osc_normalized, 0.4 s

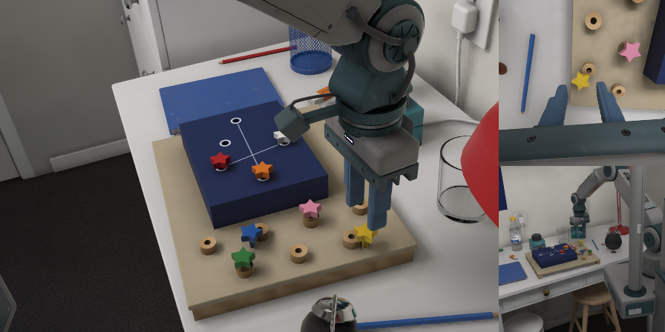R 597 258 98, -1 0 -100, -38 92 1, 36. Camera 499 -233 554, -5 79 -61, 100 -1 -10

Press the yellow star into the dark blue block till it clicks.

[0.010, -0.013, -0.047, -0.006, -0.007, -0.048, 0.35]
